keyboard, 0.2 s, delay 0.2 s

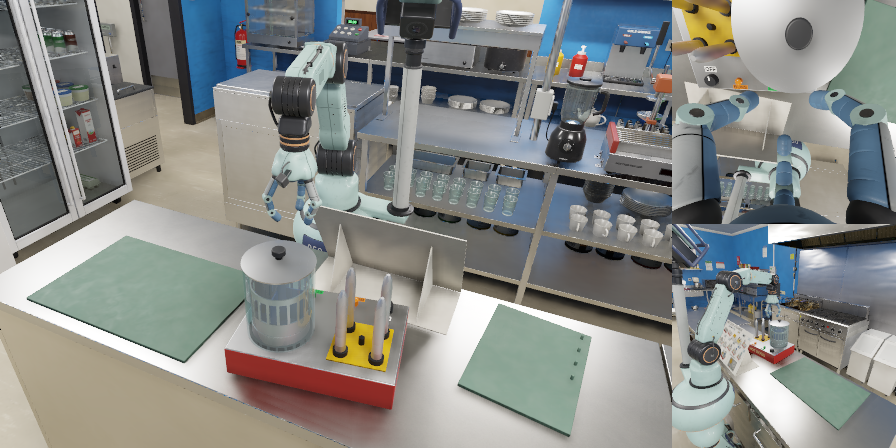R -73 498 896, -1 100 -2, -76 1 65, 59, tips 0 -38 146, 33 19 147, -32 19 146. Base. Camera 852, 2 50 86, 100 -3 0

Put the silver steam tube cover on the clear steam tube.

> d7 r5 w16
